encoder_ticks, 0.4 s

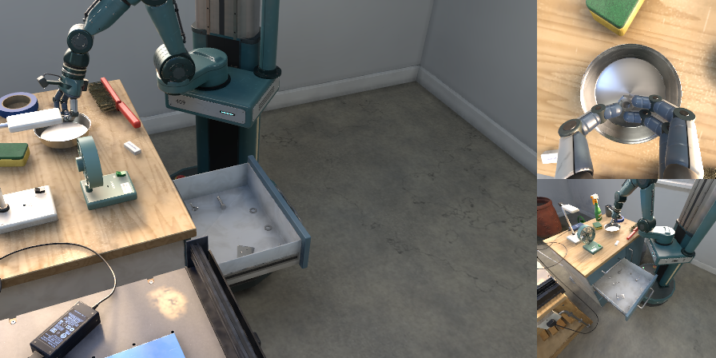R joints 14 34 3 128 14 29 61, 429 -253 328, 32 -17 -93, -50 -86 -1, 6, tips 0 -13 109, 10 12 110, -10 2 108. Torso joints 486. Camera 1531 712 1227, -74 -25 -62, -35 93 5
2211,2433,2084,3506,2210,2381,2742,6,0,-13,109,10,12,110,-10,2,108,486

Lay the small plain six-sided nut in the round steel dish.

1758,2995,2319,3179,2212,2500,2650,0,0,-8,105,10,5,106,-10,3,108,485
